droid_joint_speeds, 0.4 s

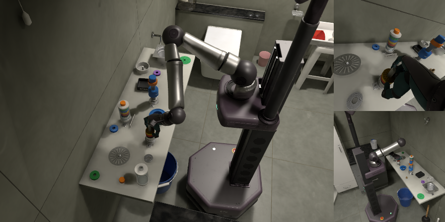R joints 14 72 57 120 58 -81 -12, 470 159 902, 23 21 -95, 66 -75 0, 27, tips 17 18 107, 16 76 108, 6 45 64, -10 42 58, -22 41 52. Torso joints 784. Base. Camera 285 961 2070, 8 -63 -77, -99 -12 0

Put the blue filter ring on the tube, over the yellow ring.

[0.00, 0.00, 0.00, 0.00, 0.00, 0.00, 0.00, 0.65, -0.003, -0.009, 0.007, -0.003, 0.010, 0.007, 0.000, -0.003, 0.014, 0.000, -0.006, 0.006, 0.000, -0.003, 0.005, 0.000, 0.000, 0.000, 0.000]
